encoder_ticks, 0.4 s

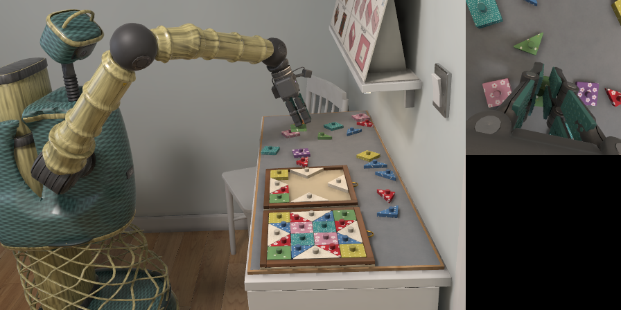R joints 140 16 52 93 -59 -63 59, 796 28 90, 34 1 -94, 1 -100 0, 12. Torso joints 349. Base. Camera 904 -1588 629, -19 91 -37, 98 17 -9
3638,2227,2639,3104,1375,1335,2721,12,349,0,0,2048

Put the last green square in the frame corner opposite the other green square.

3594,2318,2675,3095,1361,1336,2463,0,348,0,0,2048
